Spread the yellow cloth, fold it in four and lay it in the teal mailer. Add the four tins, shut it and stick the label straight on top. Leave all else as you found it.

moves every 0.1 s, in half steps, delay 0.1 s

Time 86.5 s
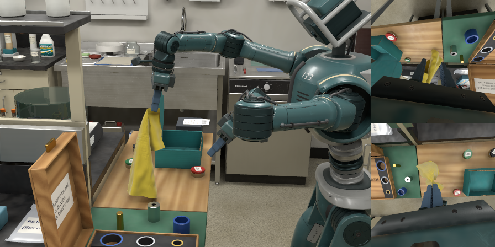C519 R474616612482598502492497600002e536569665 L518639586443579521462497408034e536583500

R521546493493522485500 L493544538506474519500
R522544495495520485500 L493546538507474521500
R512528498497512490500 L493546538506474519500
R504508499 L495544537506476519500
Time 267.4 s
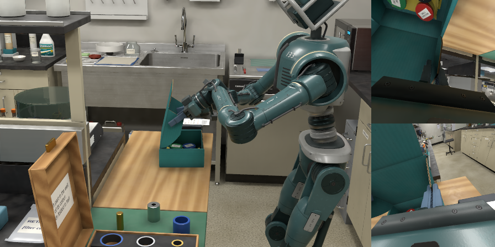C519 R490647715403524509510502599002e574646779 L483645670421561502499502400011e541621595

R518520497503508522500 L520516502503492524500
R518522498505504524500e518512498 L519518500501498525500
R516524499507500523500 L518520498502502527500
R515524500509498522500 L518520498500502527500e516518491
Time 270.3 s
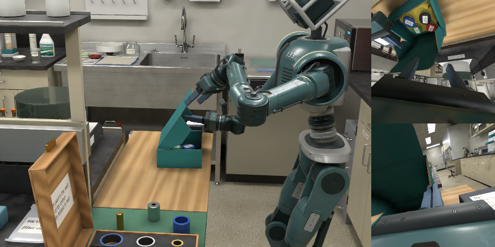C519 R497654714401489510510504599002e583652777 L503621668442574533437484424069e546600577

L463460556466558458500
L460478559469554461500
L460496554473548467500
L459504550474542470500
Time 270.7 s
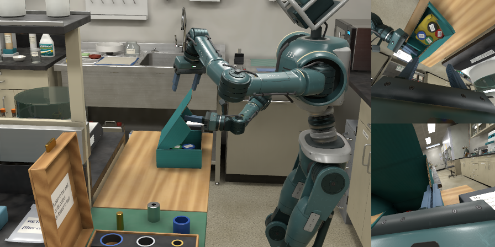C519 R497654714401489510510504599002e583652777 L495613680482594529408494461069e534588596

L463512541477538474500
L471522528480534477500
L474526518481530479500
L476528516481530479500
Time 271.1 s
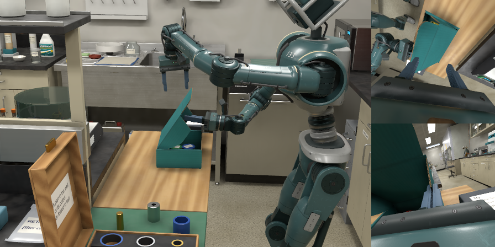C519 R497654714401489510510504599002e583652777 L488616688508599514401510489069e529583621

L487532510481530481500
L496532501484526484500
L499520496491514490500
hold
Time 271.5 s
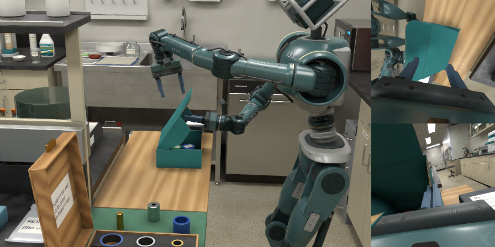C519 R497654714401489510510504599002e583652777 L486623690524597499403524507069e531582643

hold
L502502499
L518510498501494502500
L536518495501490504500e484520428
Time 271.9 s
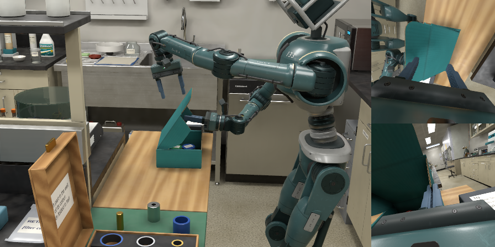C519 R497654714401489510510504599002e583652777 L487623690524597498403524507069e531583645

L540520494501492502500e490508434
L532518496e496500459
L527520500e497506471
L527524500e497516478
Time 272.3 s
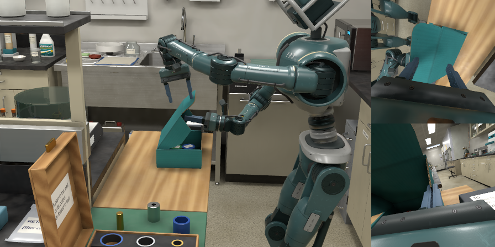C519 R497654714401488510510504599002e583652777 L494627689522598499403522502068e529585632

L523530499e500522479
L518536498
L513538500
L506538500
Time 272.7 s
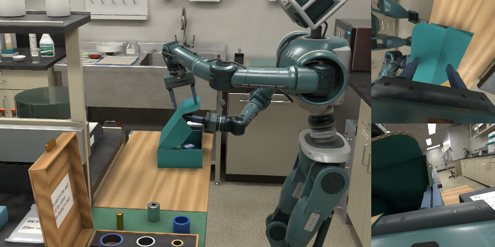C519 R498654714401488510510505599002e583652777 L498633689523597500403523502068e528589628

L500540500
L494540500500500500494
L491534499499500504500
L489532499499502511490
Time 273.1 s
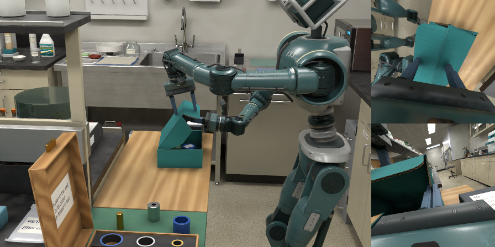C519 R498654714401488510510505599002e583652777 L498640689522598500403522502063e528592628

L489532499498502515500
L493532498500500519490
L493526498500500519494
L497522499500502513490
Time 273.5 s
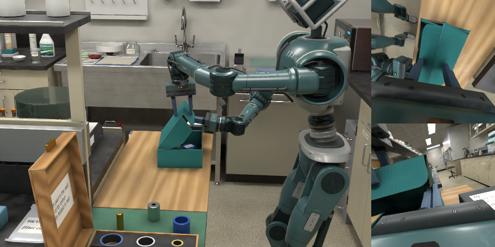C519 R498654714401488510510505599002e583652777 L495642689507600500400507502047e528593624

L497520499499502509500
L497516499499500504497
L499516498
hold
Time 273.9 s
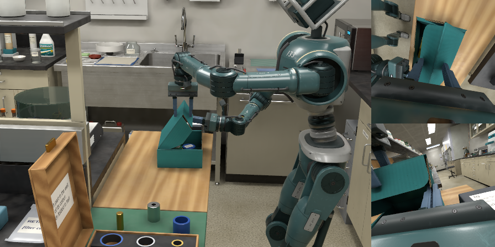C519 R498654714401488510510505599002e583652777 L495643689500600500400500502047e528593622

hold
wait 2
R496498501503504497516 L497510499500500500500
L497504499
L496500499
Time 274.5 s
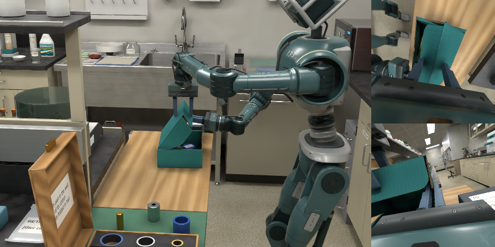C519 R497654715401489511511504599013e583652777 L495643689500600501400500502047e528593622

R500502500
R510504499 L496500501
R526506496 L498502501
R548506493 L502506499500500506500e499494496
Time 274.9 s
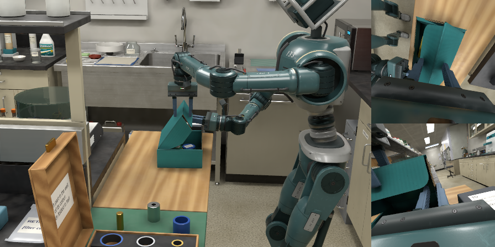C519 R499654715401490512512503599018e583652777 L495643689500600500400500502046e528593622

R564508490 L508512500500500515500e500494485
R574510489 L516520499501500523500
R574508489 L521526500500500527500
R563506493e526508504 L523532499501500531500
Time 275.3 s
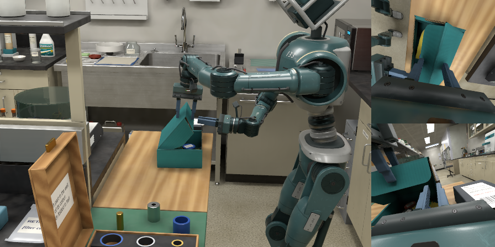C519 R513656713401490512512503599018e590654778 L497646689488599501401488502046e528592618

R545506496e516504503 L523534499502500533500
R524504497 L521536500502500533500
L518534498501500531500
L515530500500502527500
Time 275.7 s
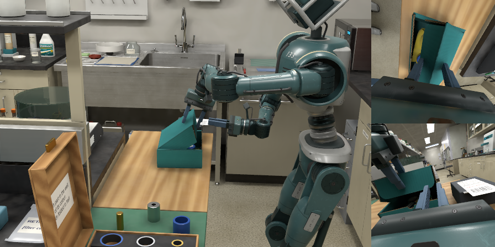C519 R522656712401490512512503599018e594656778 L502653689463593501407463501046e529595614

L513524500500502521500
L506514500502500512500
hold
L500502500
